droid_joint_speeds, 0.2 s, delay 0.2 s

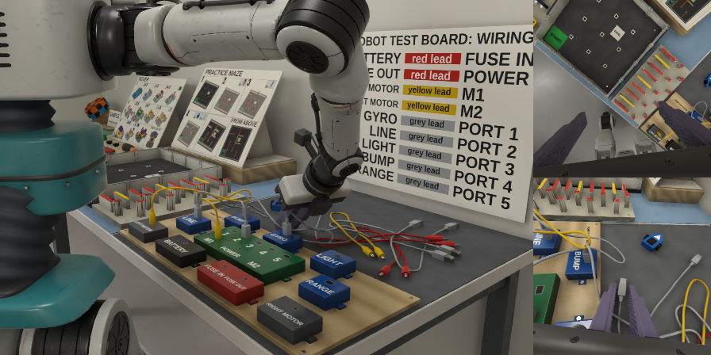R joints 84 132 -127 119 -46 28 93, 245 -445 19, 62 34 -71, 48 -88 0, 21. L joints 122 1 -95 69 -59 97 -111, 439 -43 330, 0 0 -100, 0 -100 0, 128. Torso joints 338. Base. Camera -709 -447 364, 97 4 -25, 4 -100 0

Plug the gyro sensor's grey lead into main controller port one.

[0.01, 0.00, -0.01, -0.01, 0.00, 0.00, -0.01, 0.84, 0.00, 0.00, 0.00, 0.00, 0.00, 0.00, 0.00, 0.00, 0.000, 0.000, 0.000, 0.00]
